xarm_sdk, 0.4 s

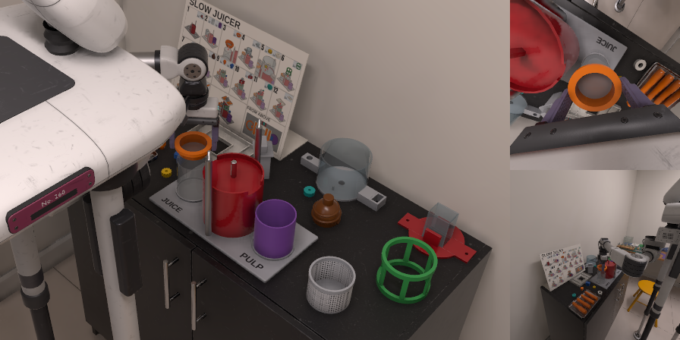R 567 128 161, 0 0 -100, -64 77 0, 86. Base. Camera -380 -844 1267, 58 48 -66, 67 -74 5
arm.set_servo_cartesian([566.8, 127.9, 160.8, -180.0, -0.3, -140.1])
arm.set_gripper_position(668)
base.move(0.0, 0.0, 0.0)

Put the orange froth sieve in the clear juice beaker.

arm.set_servo_cartesian([566.8, 127.9, 145.8, -180.0, -0.1, -140.1])
arm.set_gripper_position(641)
base.move(-0.2, -0.1, 0.0)
